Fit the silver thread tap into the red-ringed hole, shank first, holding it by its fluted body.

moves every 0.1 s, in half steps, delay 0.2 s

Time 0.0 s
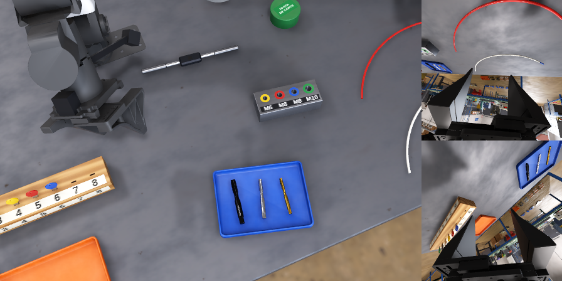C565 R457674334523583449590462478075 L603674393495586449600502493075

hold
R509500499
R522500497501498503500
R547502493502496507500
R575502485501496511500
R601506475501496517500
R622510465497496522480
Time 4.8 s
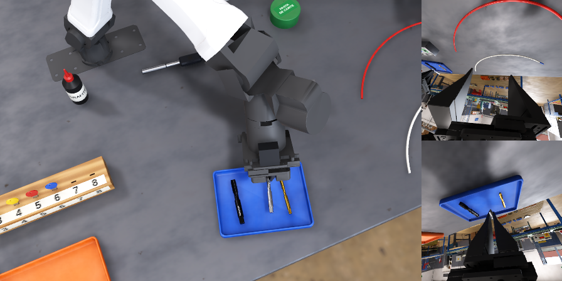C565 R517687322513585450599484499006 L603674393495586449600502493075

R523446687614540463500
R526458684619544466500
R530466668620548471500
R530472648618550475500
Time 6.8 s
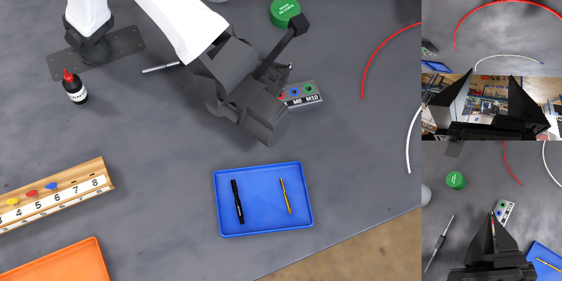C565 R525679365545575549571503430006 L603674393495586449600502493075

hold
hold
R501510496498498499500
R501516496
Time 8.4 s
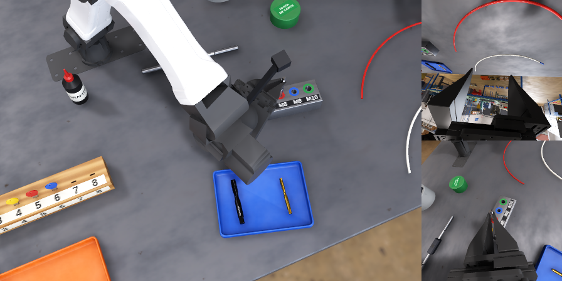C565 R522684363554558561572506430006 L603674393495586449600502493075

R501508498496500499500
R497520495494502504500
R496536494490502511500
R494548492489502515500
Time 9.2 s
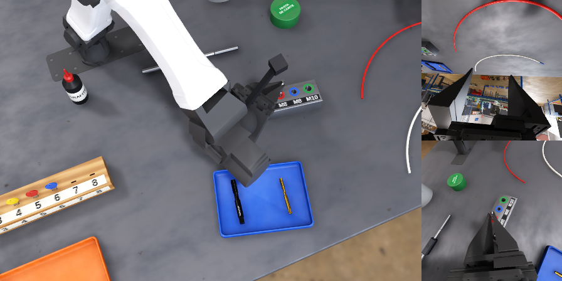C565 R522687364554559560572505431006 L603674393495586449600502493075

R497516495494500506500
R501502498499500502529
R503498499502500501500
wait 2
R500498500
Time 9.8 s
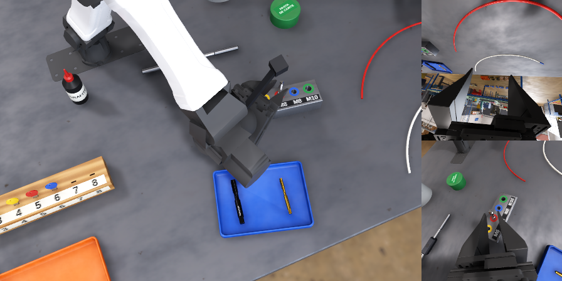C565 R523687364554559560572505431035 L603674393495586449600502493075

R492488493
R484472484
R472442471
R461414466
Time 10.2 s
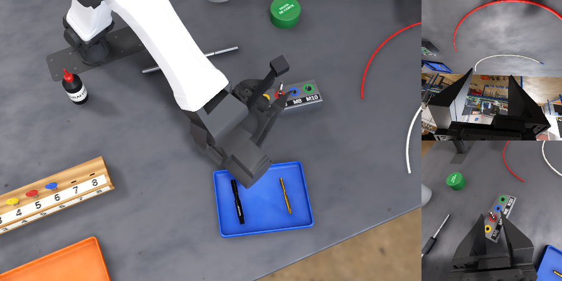C565 R522686362554559560571506430035 L603674393495586449600502493075

R459402471
R458406486
R466434501
hold
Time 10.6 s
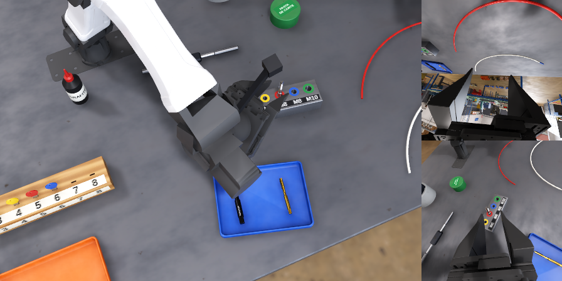C565 R519674355556559558570502429035 L603674393495586449600502493075

R484482511
hold
hold
hold
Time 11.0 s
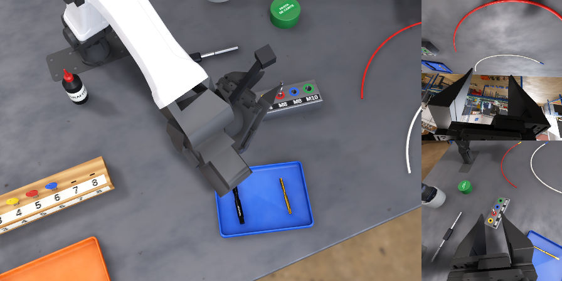C565 R516669356554558560571506430035 L603674393495586449600502493075

hold
hold
hold
hold
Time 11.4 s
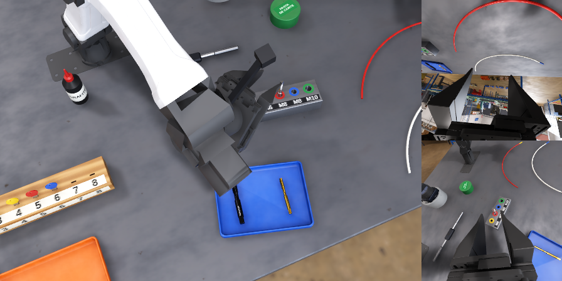C565 R516669356554558561571507430035 L603674393495586449600502493075

hold
hold
hold
hold
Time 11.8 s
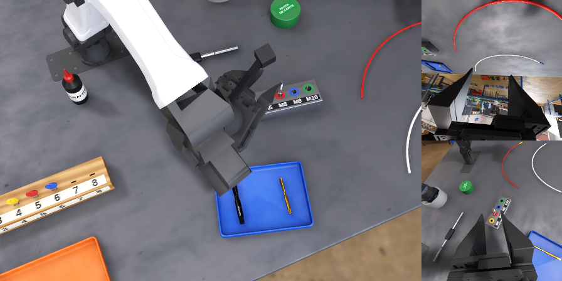C565 R516669356554558561571507430035 L603674393495586449600502493075

done
